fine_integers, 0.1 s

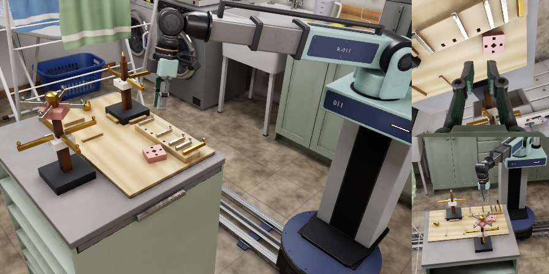R 660 -364 157, 23 5 -97, 30 95 12, 20. Base. Camera 1222 390 635, -60 -60 -53, -72 69 4
65990,-36366,15693,4634,28855,1247,1994,0,0,0

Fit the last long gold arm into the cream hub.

63437,-28656,11793,339,28601,158,1994,0,-1,0
